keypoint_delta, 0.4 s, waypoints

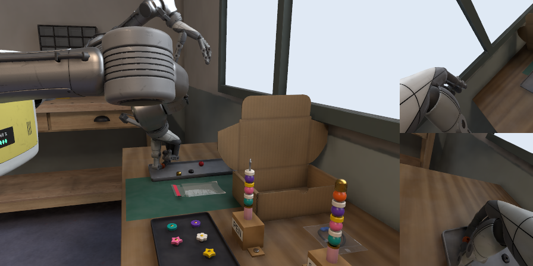R -118 314 859, -11 99 6, 48 0 88, 2, tips 18 38 122, 19 65 123, 7 47 76, -11 44 67. L -33 -15 1138, 0 100 0, -100 0 -2, 104, tips 9 10 133, 25 -112 135, 6 -113 135, -11 -113 131. Camera 323, 0 23 97, 100 0 0

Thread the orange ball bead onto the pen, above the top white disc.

R501449497502500504497500496t500507497i501493497m500500496r500501496 L500500500500500500500500500
